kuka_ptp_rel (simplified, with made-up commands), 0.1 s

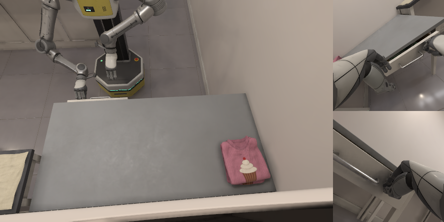R joints 32 32 -65 88 -45 -57 102, 709 -109 724, 70 0 -71, 71 0 70, 0, tips 17 42 133, 24 53 135, 6 48 132, -12 54 131. L joints 98 54 -100 112 -124 59 -85, 596 108 863, 2 -5 -100, -100 0 -2, 43, tips 14 -21 134, 25 -81 135, 6 -80 135, -11 -81 131. Torso joints 624. Base. Camera 1374 390 1844, -44 6 -89, 7 100 3

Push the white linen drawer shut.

R: PTP_REL {A1 0.17, A2 -0.10, A3 0.10, A4 -0.41, A5 0.04, A6 0.28, A7 0.09}
L: GRIP(43.6)
